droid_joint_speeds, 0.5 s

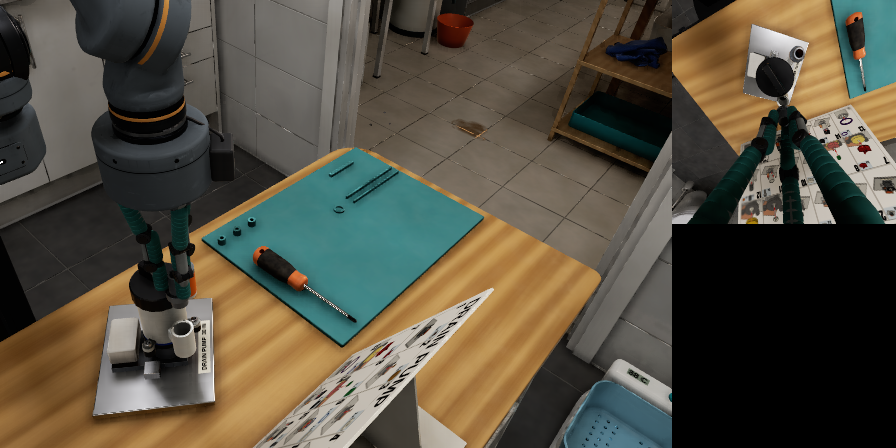R joints -61 57 22 104 -17 63 -34, 484 163 202, 0 1 -100, -35 93 1, 16. Torso joints 774. Base. Camera 878 -61 672, -47 59 -65, 74 67 8

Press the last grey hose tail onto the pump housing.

[-0.03, 0.04, 0.13, 0.09, 0.08, -0.25, 0.07, 0.90, 0.000, 0.000, 0.000, 0.000]
